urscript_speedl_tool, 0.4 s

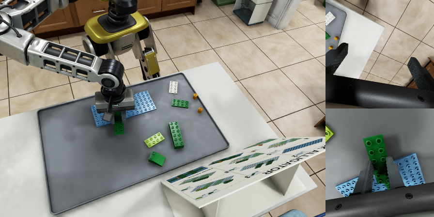R -108 649 435, 0 100 -1, -99 0 -17, 24. L 268 381 804, 0 100 0, 80 0 60, 110. Base. Camera 711, 5 80 60, 100 -6 0

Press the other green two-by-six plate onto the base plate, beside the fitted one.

speedl(in_tool([-0.171, -0.098, 0.021, 0.01, -0.02, -0.44]), a=5) # right
rq_move(255) # right
speedl(in_tool([0.000, 0.000, 0.000, 0.00, 0.00, 0.00]), a=5) # left
rq_move(0) # left
set_base([0.000, 0.000, 0.000])
